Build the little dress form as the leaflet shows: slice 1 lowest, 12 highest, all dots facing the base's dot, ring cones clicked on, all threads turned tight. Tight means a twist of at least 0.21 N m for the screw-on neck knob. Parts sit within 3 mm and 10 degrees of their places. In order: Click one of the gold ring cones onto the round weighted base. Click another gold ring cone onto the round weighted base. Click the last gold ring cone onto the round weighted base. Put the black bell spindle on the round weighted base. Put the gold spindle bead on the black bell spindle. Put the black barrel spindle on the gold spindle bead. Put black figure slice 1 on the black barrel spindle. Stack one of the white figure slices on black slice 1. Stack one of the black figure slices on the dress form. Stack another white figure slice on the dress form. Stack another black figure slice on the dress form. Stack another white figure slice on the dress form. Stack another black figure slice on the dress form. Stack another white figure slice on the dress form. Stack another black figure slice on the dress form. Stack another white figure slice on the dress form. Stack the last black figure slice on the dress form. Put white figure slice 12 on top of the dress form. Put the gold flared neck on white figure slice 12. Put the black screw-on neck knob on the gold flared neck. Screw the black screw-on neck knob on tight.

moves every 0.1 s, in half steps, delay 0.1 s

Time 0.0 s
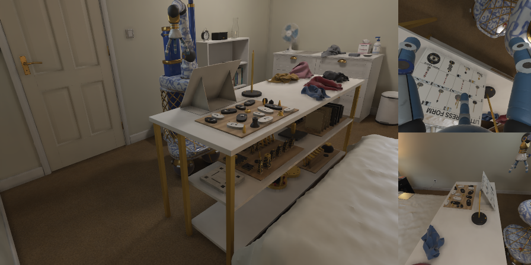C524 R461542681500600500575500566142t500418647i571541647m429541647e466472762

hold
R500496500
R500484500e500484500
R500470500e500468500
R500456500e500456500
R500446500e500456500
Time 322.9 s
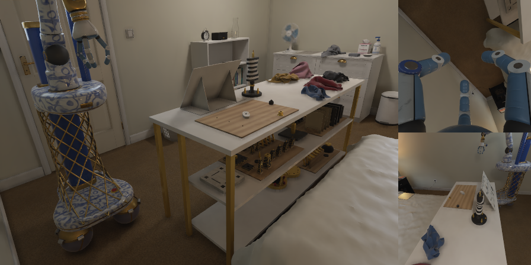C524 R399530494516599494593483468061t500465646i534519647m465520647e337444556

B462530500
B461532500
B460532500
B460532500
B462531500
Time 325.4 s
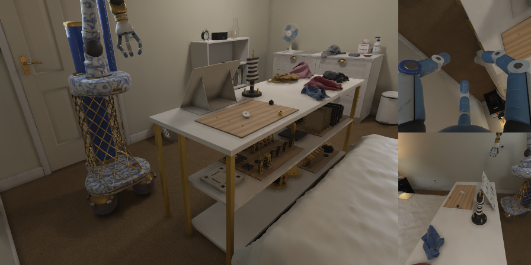C524 R416529572516599494593483468061t500465646i534519647m465520647e354444634

B505556500
B504557500
B504557500
B505556500
B505553500
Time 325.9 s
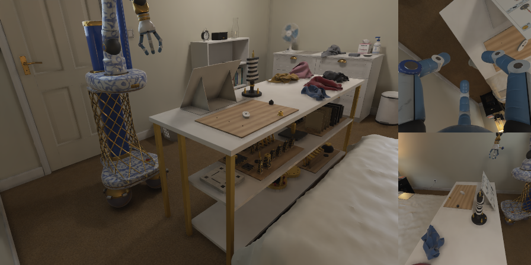C524 R439529590516599494593483468061t500465646i534519647m465520647e377444651

B504549500
B504545500
B503540500
B503534500
B502528500
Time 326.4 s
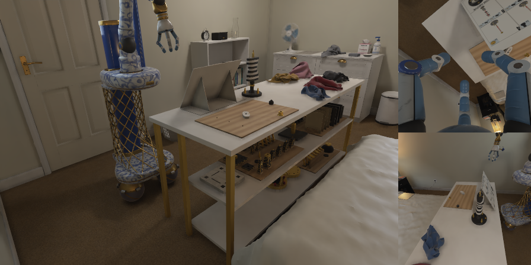C524 R460530604516599494593483468061t500465646i534519647m465520647e397444666

B502521501
B501513500
B501506500
B503507500
B507516500
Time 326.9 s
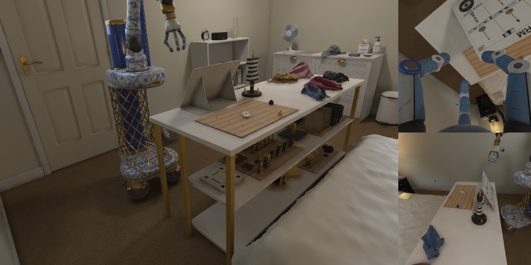C524 R468530610516599494593483468061t500465646i534519647m465520647e405444672

B512528500
B516540500
B520549500
B523555500
B525559500
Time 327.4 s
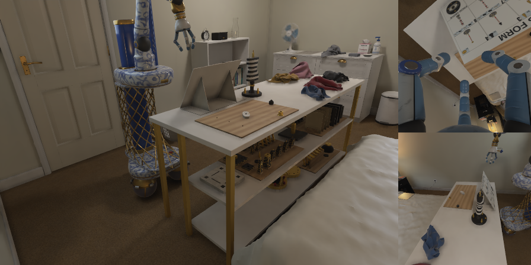C524 R484529616516599494593483468061t500465646i534519647m465520647e422444677

B525561500
B524560500
B523556500
B521549500
B517540500
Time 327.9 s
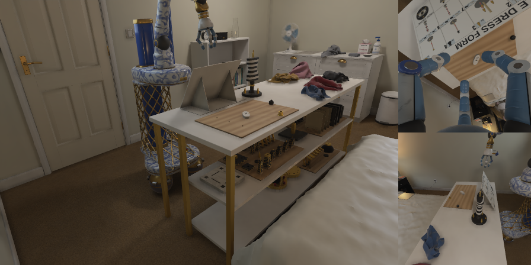C524 R515530627516599494593483468061t500465646i534519647m465520647e453444688

B512530500
B507518500
hold
hold
hold
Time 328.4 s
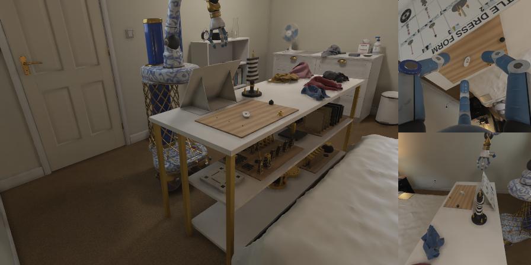C524 R529530631516599494593483468061t500465646i534519647m465520647e467444693

hold
hold
B504501500
B512502500
B523504500
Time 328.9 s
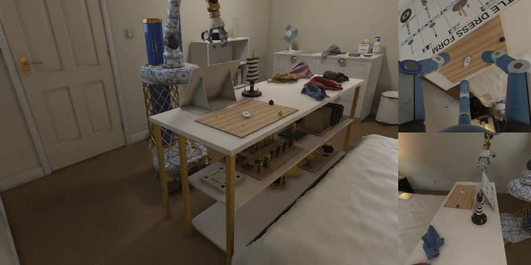C524 R529529631516598494593483468061t500465646i534519647m465520647e467444692

B531506500
B536508500
B538508500
B537508500
B532507500
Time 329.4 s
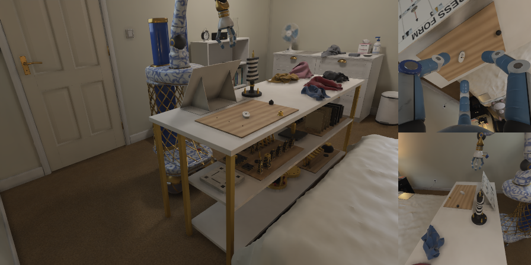C524 R542529621516599494593483468061t500465646i534519647m465520647e480444683

B523505500
B514503500
hold
hold
hold
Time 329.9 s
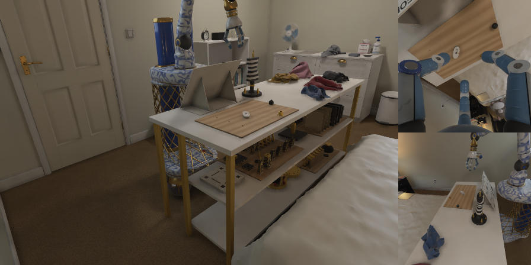C524 R551530614516599494593483468061t500465646i534519647m465520647e488444676

hold
hold
R500488500
R500480500
R501486494500502500500
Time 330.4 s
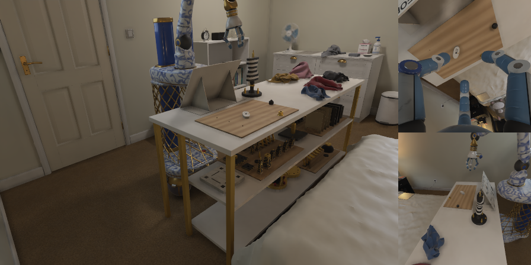C524 R551529615516599494593483468061t500465646i534519647m465520647e488444677

R504504485499504498500
R505534474499512496500
R507564465498522494500
R509592456496536491500
R511610452492546489500
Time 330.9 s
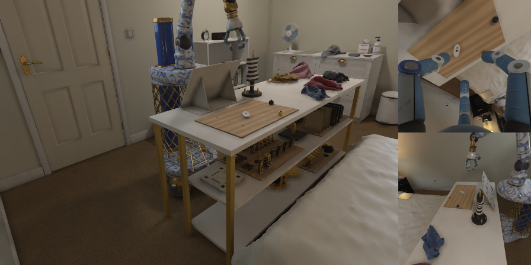C524 R551534610518598492590481461061t500465646i534519647m465520647e491446673

R511614452490554487500
R511612454488560487500
R511612454485564486500
R512612456480566487500
R512612456480566490500
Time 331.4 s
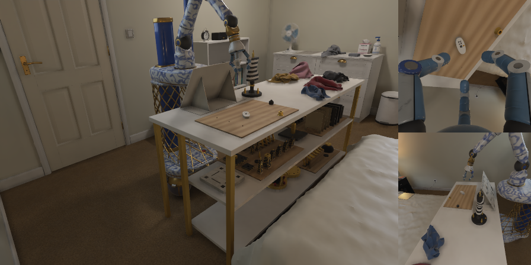C524 R554562597519595475559468426061t500465646i534519647m465520647e504453664

R514612455481564492500
R514614455481560494500
R513618453482554496500
R513612458483544498500
R511602464486534498500
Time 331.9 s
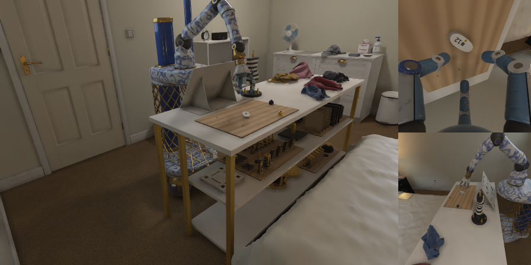C524 R557591584505588453511453412061t500465646i534519647m465520647e534476664

R506580478490522500500
R503556490
R502530499
R500510500499500498500
hold
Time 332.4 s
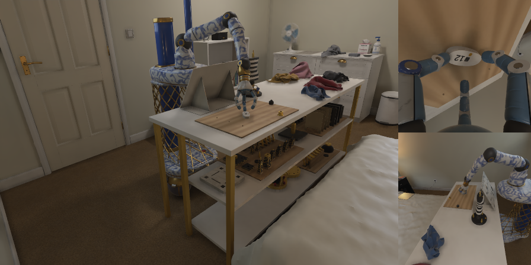C524 R558609578497585447496447415061t500465646i534519647m465520647e546496664

R500500500
hold
hold
Rt500507503i498499500m502499500
Rt500512500
Rt500520494
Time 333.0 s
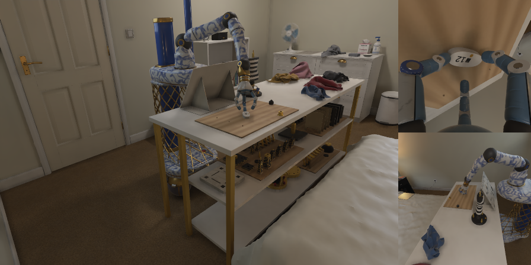C524 R558609578497585447496447415058t500468648i534519647m466520647e546496664

Rt500523490i499500500
Rt500522488
Rt500519487
Rt500517488
Rt500514490
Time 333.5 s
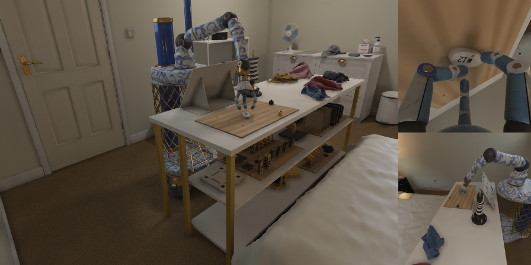C524 R558609578497585447496447415035t500500633i533519647m467519647e546496664

Rt500512491
Rt500511491
Rt500511486
Rt500512486
R500502500t500509489
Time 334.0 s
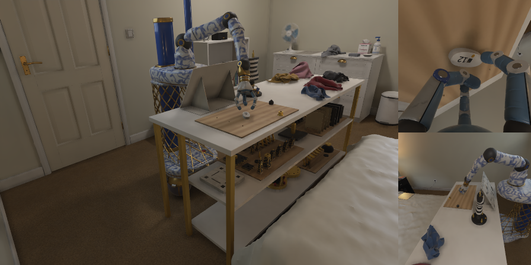C524 R558609578497585447496447415048t500520616i533519647m467519647e546496664

R502514499t500505492
R502528499t500502495
R500536500t500501496
R498536501t500500496
R500522500t500500496
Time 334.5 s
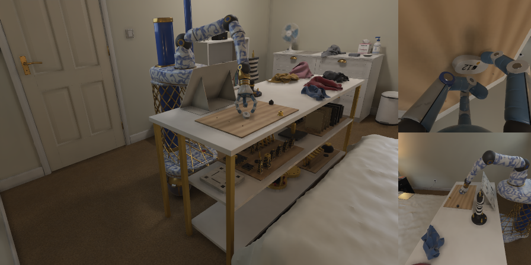C524 R559615578497585447496447415053t500527605i533519647m467519647e547500663

Rt500500496
R500500500t500500496
hold
Rt500500499
R501500494500502500500
R499500488t500501501
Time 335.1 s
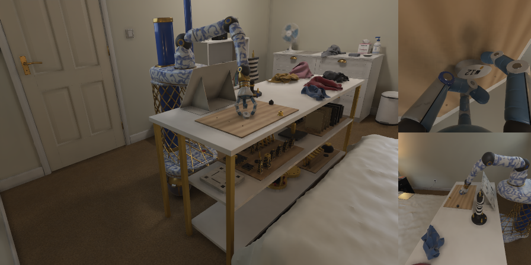C524 R559617578497585447496447415053t500527599i533519647m467519647e548503663

R500500490500502500500t500501502
Rt500501502
Rt500501503
hold
Rt500500501i492495500m508495500
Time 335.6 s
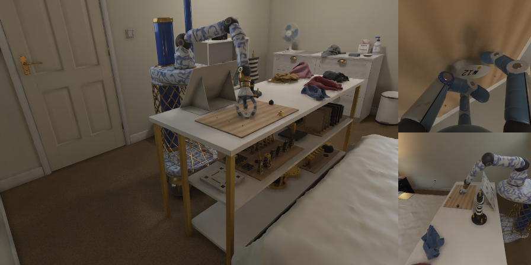C524 R559617577496585447495447415054t500529602i533519647m467519647e548504662

Ri493496501m507496501
Ri493496501m507496501
Ri492495500m508496500
Rm507496499
Ri490494498m510495498
Ri490495497
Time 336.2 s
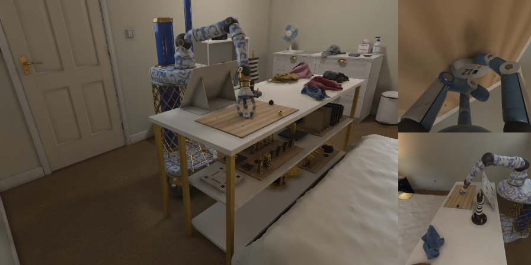C524 R559617577496585447495447415042t500528602i525514648m475514648e548503662

hold
hold
hold
R498480501
R500454503
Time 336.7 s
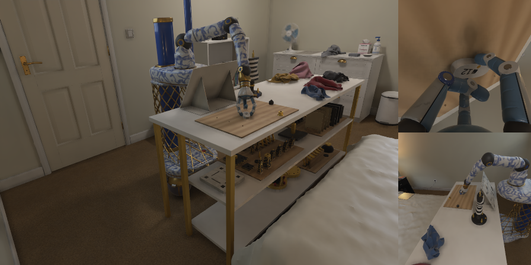C524 R559617577496585447495447416040t500528602i525513648m475513648e548503662

R506422511500494500500
R511400522500486500500
R519384538500474500500
R524380552501464502500
R528382564501456502500
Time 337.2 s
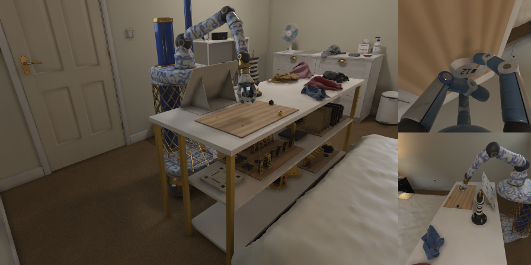C524 R561597581502585447503447415039t500528602i525511648m475511648e542485668

R531388572501448502500
R533392578500442500500
R534398582500438500500
R533404585501434502500
R532410586503430500500
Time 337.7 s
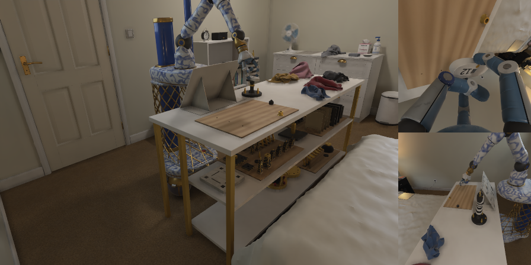C524 R569569601525585454542447426039t500528602i525511648m475511648e519458676

R532414586502428499500
R530418587500426500500
R529428593500426500500
R529436596503424500500
R524444599503422500500e464490509
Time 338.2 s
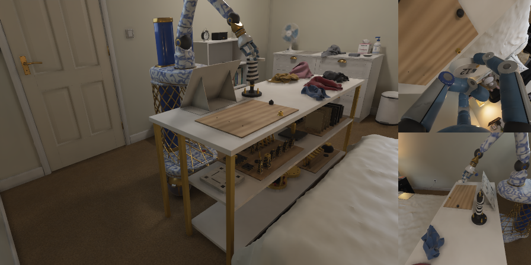C524 R577548624547585477578448465039t500528602i525511648m475511648e493446674

R523452605504420499500
R524460612503420498500
R521466616502420499500
R518474621502424499500
R516482625503430500500
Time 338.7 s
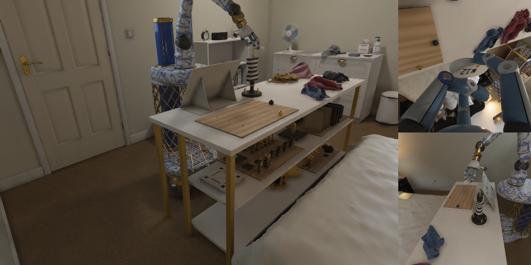C524 R583537653550586512583449522039t500528602i524511648m475511648e487444677

R512494620503440500500
R509506606503452500500
R504522572503470500500
R499530538502486499500
R498522514502494499500
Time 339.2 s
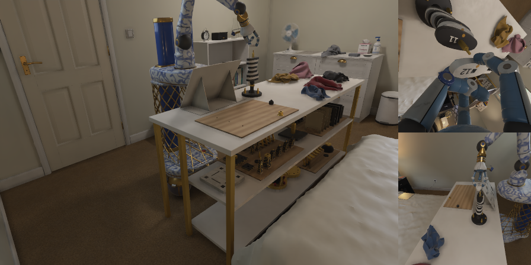C524 R585537681538586534565449557039t500528602i524511648m475511648e491445677

R498508504
hold
hold
R500500500
R500504500502502499500
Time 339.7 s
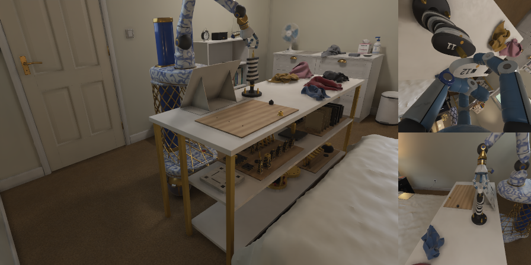C524 R584540682538585536563448558039t500528602i524511648m475511648e492445676

R500508500
R500510500
R500510500
R500510500
R500512500
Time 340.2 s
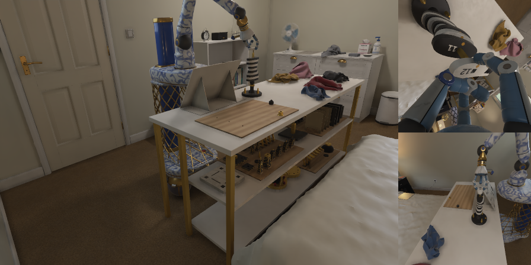C524 R585542682539585536563447557039t500528602i524511648m475511648e492446675

R498512501
R498512501
R500510500
R500510500
R500512500
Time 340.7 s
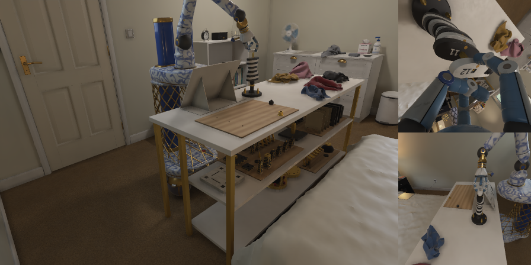C524 R585545682538585536563447557039t500528602i524511648m475511648e494446673

R500512500
R500512500
R500512500
R500512500
R499510498
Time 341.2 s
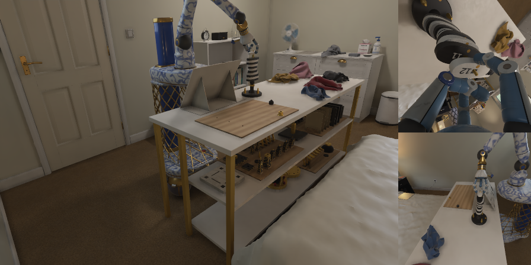C524 R585549683538585536563447557039t500528602i524511648m475511648e495447671

R499510498
R499512498
R499512498
R499512498
R500510500
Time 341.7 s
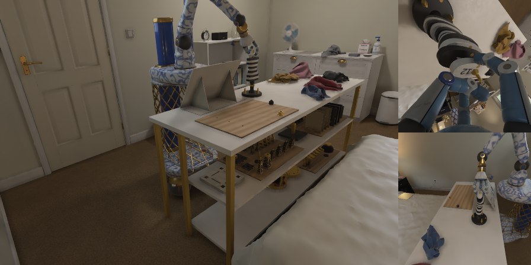C524 R585552683538585536563448557039t500528602i524511648m475512648e496448670

R500510500
R499510498
R497508500
hold
hold
